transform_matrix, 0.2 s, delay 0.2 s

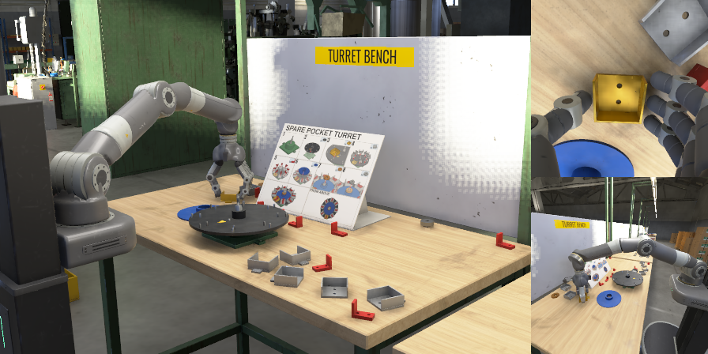R 743 300 891, 0 0 -100, 66 -75 0, 66, tips 0 -45 176, 30 44 178, 0 44 178, -30 44 178. Base. Camera -564 -1423 1450, 63 74 -23, 76 -65 -3
matrix: 0.754 0.657 -0.001 0.743 0.657 -0.754 -0.003 0.300 -0.002 0.002 -1.000 0.891; gripper: 0.066; thumb: 0.000 -0.045 0.176; index: 0.030 0.044 0.178; middle: 0.000 0.044 0.178; ring: -0.030 0.044 0.178
base: 0.000 0.000 0.000

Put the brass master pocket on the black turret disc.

matrix: 0.753 0.658 0.002 0.743 0.658 -0.753 -0.002 0.300 0.000 0.003 -1.000 0.891; gripper: 0.058; thumb: 0.000 -0.041 0.176; index: 0.030 0.039 0.178; middle: 0.000 0.039 0.178; ring: -0.030 0.039 0.178
